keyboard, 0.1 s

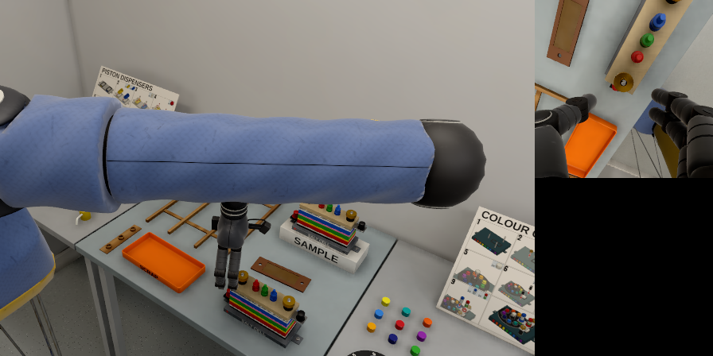R -30 807 781, 0 100 0, -13 0 -99, 78, tips 0 -51 177, 15 49 179, -15 49 179. Base. Camera 948, 4 56 83, 100 -7 0

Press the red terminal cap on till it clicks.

> d6 r7 w3 q4 z22
